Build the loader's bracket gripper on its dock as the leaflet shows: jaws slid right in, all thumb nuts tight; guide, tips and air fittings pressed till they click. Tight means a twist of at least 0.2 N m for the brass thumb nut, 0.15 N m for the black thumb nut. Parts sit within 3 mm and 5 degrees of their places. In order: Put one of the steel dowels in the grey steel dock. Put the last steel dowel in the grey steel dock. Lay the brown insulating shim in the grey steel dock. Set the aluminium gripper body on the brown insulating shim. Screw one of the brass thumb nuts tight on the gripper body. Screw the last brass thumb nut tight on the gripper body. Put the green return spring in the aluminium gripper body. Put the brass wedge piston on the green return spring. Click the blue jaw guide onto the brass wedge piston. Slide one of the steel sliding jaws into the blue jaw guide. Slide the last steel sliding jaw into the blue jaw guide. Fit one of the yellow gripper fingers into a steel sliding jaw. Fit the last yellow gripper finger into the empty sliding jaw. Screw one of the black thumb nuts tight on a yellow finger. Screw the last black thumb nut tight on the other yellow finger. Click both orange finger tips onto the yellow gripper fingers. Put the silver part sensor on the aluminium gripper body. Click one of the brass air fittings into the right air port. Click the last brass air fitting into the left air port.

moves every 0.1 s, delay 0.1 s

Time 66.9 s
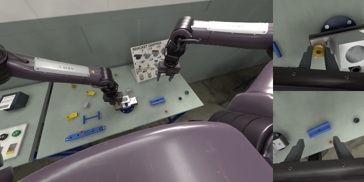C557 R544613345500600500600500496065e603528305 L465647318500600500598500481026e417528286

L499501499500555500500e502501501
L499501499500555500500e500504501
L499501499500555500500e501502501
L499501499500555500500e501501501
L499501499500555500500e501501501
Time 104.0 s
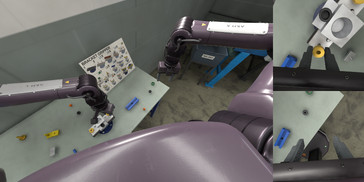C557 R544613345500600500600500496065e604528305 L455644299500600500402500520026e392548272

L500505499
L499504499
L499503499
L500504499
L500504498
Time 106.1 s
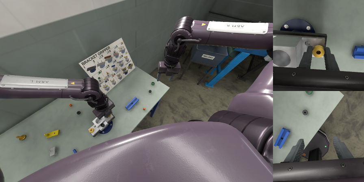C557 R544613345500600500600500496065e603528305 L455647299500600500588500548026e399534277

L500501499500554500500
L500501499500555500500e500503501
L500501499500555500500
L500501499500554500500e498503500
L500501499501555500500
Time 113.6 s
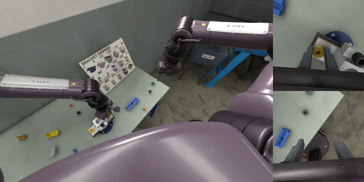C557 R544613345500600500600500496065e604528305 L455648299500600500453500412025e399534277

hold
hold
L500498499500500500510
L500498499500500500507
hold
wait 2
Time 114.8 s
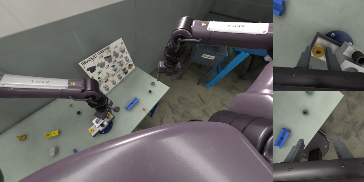C557 R544613345500600500600500496065e604528305 L455648299500600500484500401032e398536276

L500500499500446500500
L499500498501445500500
L499500498501446500500e495510497
L500499498500446500500
L500499499500445500500
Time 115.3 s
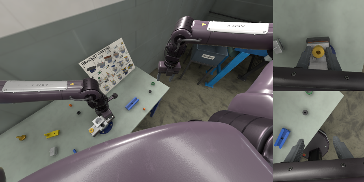C557 R544613345500600500600500496065e604528305 L455648299500600500577500437032e395543275

L500500499500445500500
L499500499500446500500
L499500499500446500500e497509498
L499500499500446500500
L500499499500446500500
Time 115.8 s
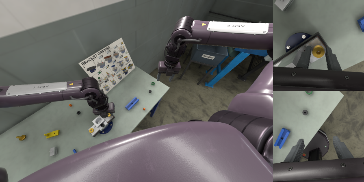C557 R544613345500600500600500496065e604528305 L455648299500600500589500545032e393549273

L500499498500445500500
L499499499500446500500e501502500
L499500499500446500500e502495502
L500500499500446500500
L500500498500446500500e500502500
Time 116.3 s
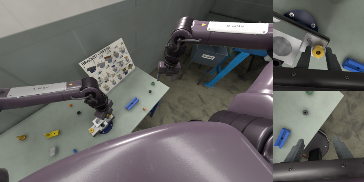C557 R544613345500600500600500496065e604528305 L455648299500600499506501600032e392552272

L499499499500445500500e501497501
L500499499500446500500
L500500498500446500500e501500501
L499500499500446500500e500496501
L500499500500446500500
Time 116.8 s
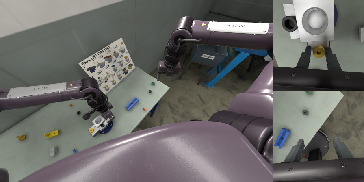C557 R544613345500600500600500496065e604528305 L455648299500600500423500564032e392551272

L500499499500449500468
L499500498500468500500e499503499
hold
hold
L500499498500500500500
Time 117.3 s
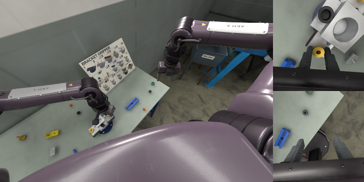C557 R544613345500600500600500496065e604528305 L455648299500600500402500520026e392553272

hold
L500499498500504500500
L500499498500523500500
L500499498500544500500
L500499498500553500500
L500499498500554500500e503488504
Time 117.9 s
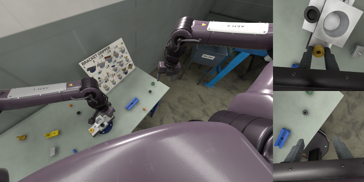C557 R544613345500600500600500496065e604528305 L455648299500600500428500569026e392551272

L500499498500554500500
L500499499500555500500
L499499499500555500500
L499499499500554500500e506487505
L499499499500554500500
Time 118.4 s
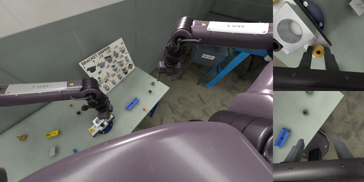C557 R544613345500600500600500496065e604528305 L455648299500600500513500599026e394545274

L499499499500554500500
L499499499500554500500
L499499499500554500500e507486504
L500499499500555500500
L500499499500555500500
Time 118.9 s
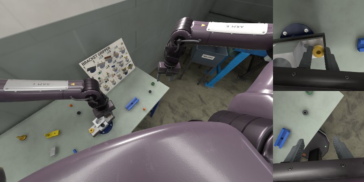C557 R544613345500600500600500496065e604528305 L455648299500600500596500529026e397538276

L500499499500554500500e507487504
L500499499500554500500e503492502
L500499499500554500500
L500499499500555500500e502497501
L500499499500555500500e497503499
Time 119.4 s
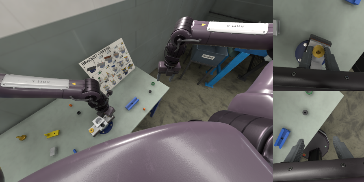C557 R544613345500600500600500496065e604528305 L455648299500600500580500440026e400534277

L500499499500554500500
L500498499500554500500e500502500
L500498499500554500500
L500498499500555500500e498501499
L500498499500551500500
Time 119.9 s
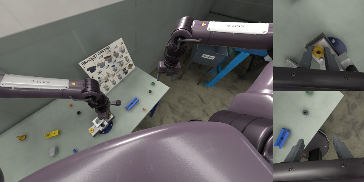C557 R544613345500600500600500496065e604528305 L455648299500600500488500401026e399535277

L500498499500531500500
hold
L500498499500502500500
hold
hold
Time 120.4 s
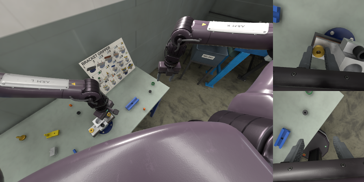C557 R544613345500600500600500496065e604528305 L455648299500600500451500413026e400534277

L500498499500499500510
L500498499500499500506
hold
hold
L499499498500497500500
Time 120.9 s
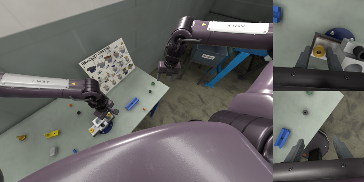C557 R544613345500600500600500496065e604528305 L455648299500600500452500412032e399534277

L499500498500477500500
L499500498500456500500
L499500499500447500500
L499500499500446500500
L499500498500446500500
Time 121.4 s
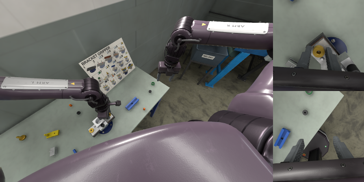C557 R544613345500600500600500496065e604528305 L455648299500600500536500407032e396539276

L500500498500446500500
L500500498501446500500e495510497
L499499499501446500500
L500499499500446500500
L500500499500446500500
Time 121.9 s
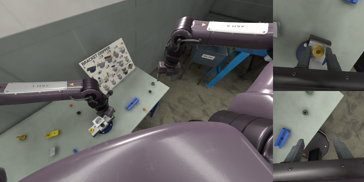C557 R544613345500600500600500496065e604528305 L455648299500600500599500484032e394546274

L499500499500446500500e498510498
L499500499500446500500
L500499499500446500500
L500499498500445500500e497510497
L499500498500445500500e499497500
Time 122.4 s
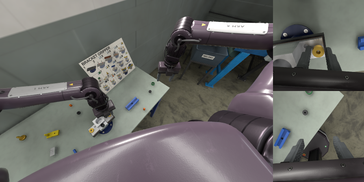C557 R544613345500600500600500496065e604528305 L455648299500600500563500578032e392552272

L499500499500446500500
L500499499500446500500e499504499
L500500498500446500500e500502500
L500499499500446500500e500496501
L500499499500445500500
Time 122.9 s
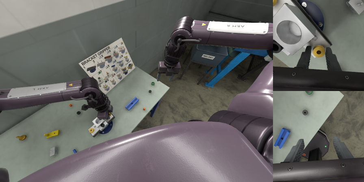C557 R544613345500600500600500496065e604528305 L455648299500600500475500597032e392551272

L499500499500446500500e500501500
L499500499500446500500e500496501
L500499499500446500500
L500499498500449500468
L499499499500468500500
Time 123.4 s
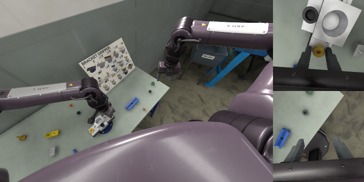C557 R544613345500600500600500496065e604528305 L455648299500600500404500529032e391553271

hold
L500500499
hold
hold
L500500499500504500500
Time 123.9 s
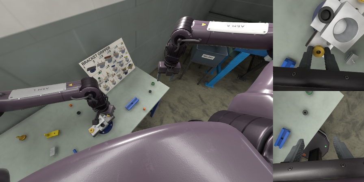C557 R544613345500600500600500496065e604528305 L455648299500600500402500521025e391554271

L500500499500523500500e502493503
L500500499500544500500
L500500499500553500500
L500500499500554500500e502491503
L500500499500554500500
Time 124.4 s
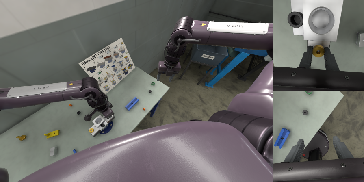C557 R544613345500600500600500496065e604528305 L455648299500600500452500588025e393550273

L500500499500554500500e504488504
L500500499500554500500
L500500499500554500500
L500500499500554500500e503489503
L500499499500555500500
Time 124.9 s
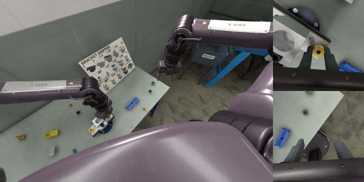C557 R544612345500600500600500496065e604528305 L455647299500600500552500586025e395543275

L500499499500555500500e505486504
L500499499500554500500
L500499499500554500500
L500499499500555500500e506487503
L500499499500555500500
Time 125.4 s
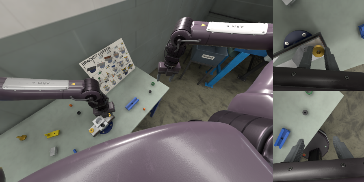C557 R544613345500600500600500496065e604528305 L455648299500600500600500497025e398537277

L500499499500554500500e504493502
L500499499500554500500e502498501
L500499499500554500500
L500499499500554500500e499501500
L500499499500555500500
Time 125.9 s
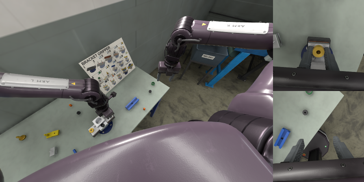C557 R544613345500600500600500496065e604528305 L455648299500600500558500418025e399534277

L500499499500555500500e497503499
L500499499500555500500
L499499499500555500500e500501500
L499499499501556500500
L499499499501556500500
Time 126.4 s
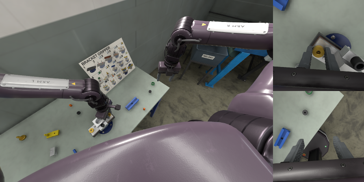C557 R544613345500600500600500496065e604528305 L455648299500600501450501414026e399534277

L499499499500552500500
L500499499500533500500
L500499499500512500500
hold
hold
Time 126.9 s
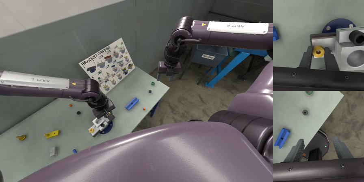C557 R544613345500600500600500496065e604528305 L455648299500600500421500439025e401531278

L500499499500501500510
L500499499500501500508
hold
hold
L499500498500500500500
hold
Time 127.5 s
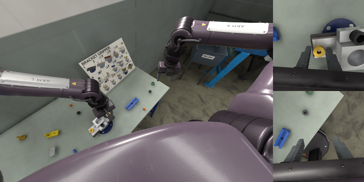C557 R544613345500600500600500496065e604528305 L455648299500600500420500440033e401531278

hold
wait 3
R498508506500501500500 L499491499
R497518513500502500479 L499482499
R496528520500503500500 L499474499
R494535527501504500500 L498470499500498500500
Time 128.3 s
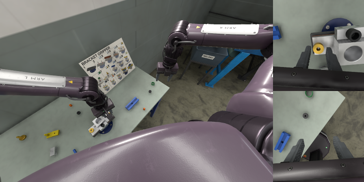C557 R543621351500600499600500493065e600529309 L455641299500600500420500440033e400527275

R494539529501505500500 L493471499500488500500
R494540530501505500500 L486475499500477500500
R493539531501505500500e474524521 L481482499500470500500
R493538530501505500500 L480488499500467500500
R494539529501505500500 L479491499500467500500
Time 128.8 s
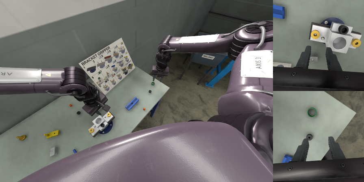C557 R540643368500600499599500484044e586540320 L447629299500600500453500411033e392522266

R495537528501504500500 L479492499500467500500
R496531522501503500500 L480492499500467500500
R497523515501502500500 L480492499500467500500
R499513506 L480492499500466500500
R500505501 L480491499500466500500e491501485
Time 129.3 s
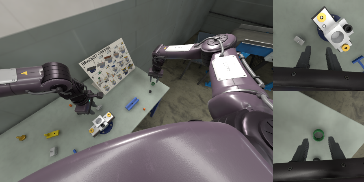C557 R538659378500600500598500479044e574550325 L435624299500600500523500403033e384524255

R500501499 L480491499500467500500e492500485
L481492499500467500500e492502486
L481492499500467500500
L480492499500467500500
L480492500500467500500
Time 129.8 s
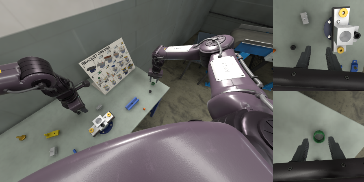C557 R538659379500600500598500479044e574550325 L424620299501600500577500436033e379525246

L480492500500467500500
L480492499500467500500
L480492499500467500500e496500489
L480492499500466501500
L481492499500466501500
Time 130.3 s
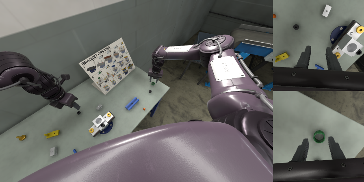C557 R538659379500600500598500479044e574550325 L414616299500600501599500489033e376527238

L481492499500467500500
L481492500500467500500
L481493500500468500500e499499495
L483495499500471500500e501493496
L487498499500478500500e502494499
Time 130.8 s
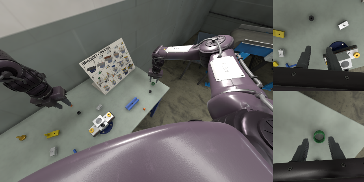C557 R538659379500600500598500479044e574550325 L403613300500600501585499552033e375528233

L492501499500486500500
L497501499500493500500
hold
hold
hold
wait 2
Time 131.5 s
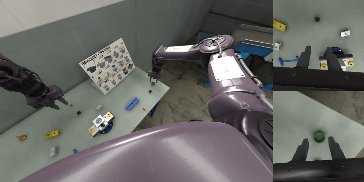C557 R538659379500600500598500479044e574550325 L401613300501600500580499560033e375528232

L502500499
hold
L501499499
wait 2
R501504498
R502509498501501501500
R502511498
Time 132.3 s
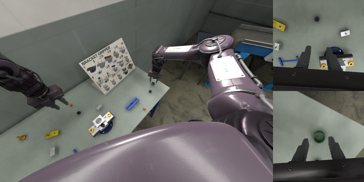C557 R538661379500600500598500479044e574551325 L401613300501600500580499560033e375528232

R501510498
R501507498
R500504498
R500501499
hold
